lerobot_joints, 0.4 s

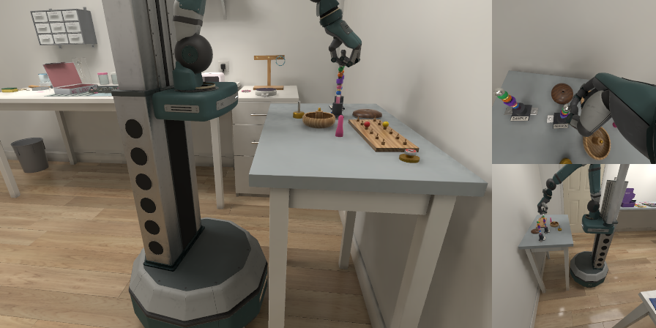R joints -14 3 122 28 41, 497 141 957, -13 37 -92, 91 -31 -26, 0, tips 16 40 105, 20 51 107, 7 44 68. Torso joints 526. Base. Camera 478 -845 1033, -27 88 -39, 96 28 -3
{"j1.pos": -13.7, "j2.pos": 2.7, "j3.pos": 122.4, "j4.pos": 27.7, "j5.pos": 40.8, "grip.pos": 0, "thumb_x.pos": 16.4, "thumb_y.pos": 39.8, "thumb_z.pos": 104.7, "index_x.pos": 19.9, "index_y.pos": 50.9, "index_z.pos": 107.4, "middle_x.pos": 6.6, "middle_y.pos": 44.0, "middle_z.pos": 67.9, "t1.pos": 525.6, "forward.pos": 0.0, "left.pos": 0.0, "turn_left.pos": 0.0}

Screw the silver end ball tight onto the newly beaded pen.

{"j1.pos": -13.7, "j2.pos": 2.9, "j3.pos": 122.4, "j4.pos": 27.6, "j5.pos": 40.4, "grip.pos": 17, "thumb_x.pos": 17.6, "thumb_y.pos": 23.4, "thumb_z.pos": 106.9, "index_x.pos": 17.5, "index_y.pos": 68.0, "index_z.pos": 107.3, "middle_x.pos": 6.6, "middle_y.pos": 43.9, "middle_z.pos": 73.5, "t1.pos": 525.6, "forward.pos": 0.1, "left.pos": 0.0, "turn_left.pos": 0.0}
